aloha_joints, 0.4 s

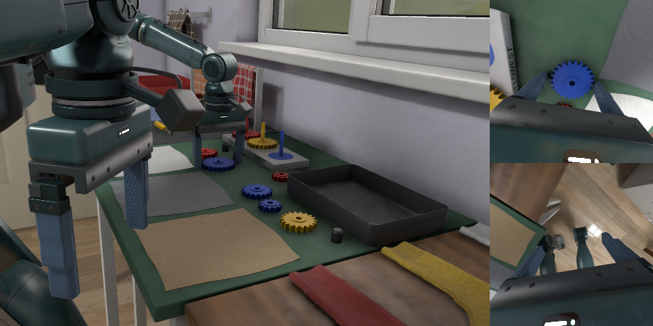R joints 89 39 -81 127 -86 97 -92, 334 -113 130, 0 0 -100, 0 -100 0, 110. L joints 70 107 -90 121 85 -70 -36, 262 479 15, 0 0 -100, -77 -64 0, 89. Torso joints 265. Base. Camera 530 -422 327, -21 92 -32, 97 23 3
[1.227, 1.868, -1.575, 2.105, 1.488, -1.229, -0.627, 0.81, 1.555, 0.684, -1.417, 2.213, -1.494, 1.693, -1.608, 1.00, 0.265, 0.000, 0.000, 0.000]

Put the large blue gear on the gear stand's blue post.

[1.227, 1.868, -1.575, 2.105, 1.489, -1.229, -0.627, 0.58, 1.555, 0.683, -1.417, 2.213, -1.494, 1.693, -1.608, 1.00, 0.265, 0.000, 0.000, 0.000]
